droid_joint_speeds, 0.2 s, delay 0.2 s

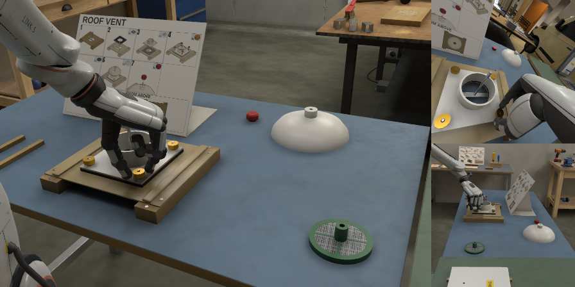R joints -32 0 126 -60 58 80, 507 157 69, -3 1 -100, 82 -57 -3, 14, tips 21 41 176, 23 89 178, 10 63 99, -14 59 88, -31 57 79. Torso joints 416. Base. Camera -95 -347 526, 78 42 -47, 46 -89 -4

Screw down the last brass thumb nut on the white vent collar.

[0.00, 0.00, 0.00, 0.00, 0.00, 0.00, 1.00, 0.000, 0.024, -0.004, 0.003, -0.026, -0.004, 0.000, 0.000, 0.000, 0.000, 0.000, 0.000, 0.000, 0.000, 0.000, 0.000, 0.000, 0.000, 0.00]
